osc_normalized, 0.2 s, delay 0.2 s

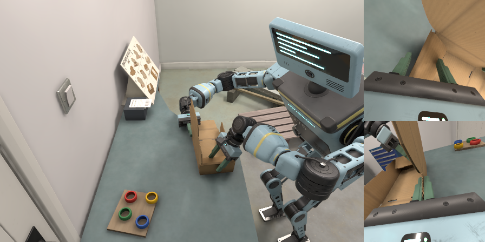R 589 -204 49, 18 98 -13, 98 -18 -3, 2. L 564 9 62, 48 -7 -87, 4 -99 10, 62. Base. Camera 906 652 864, -23 -74 -63, -95 31 -2

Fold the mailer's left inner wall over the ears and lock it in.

[0.000, 0.000, 0.000, 0.000, 0.000, 0.000, 1.00, 0.021, 0.000, -0.051, 0.120, -0.083, -0.069, 0.46, 0.000, 0.000, 0.000]
